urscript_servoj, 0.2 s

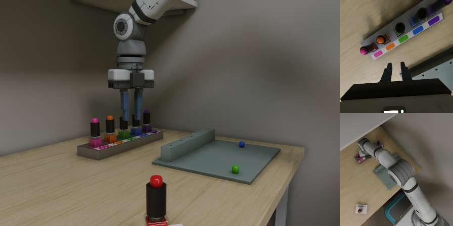R joints 2 51 77 0 51 26, 710 -21 107, 0 0 -100, -46 -89 0, 23. Torso joints 520. Camera 239 583 225, 50 -85 -14, -86 -51 1
servoj([0.0332, 0.8957, 1.3461, 0.0024, 0.8963, 0.4461])
rq_move(201)
set_torso([0.520])

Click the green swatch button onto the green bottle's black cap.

servoj([0.0323, 0.8012, 1.5827, 0.0058, 0.7624, 0.4307])
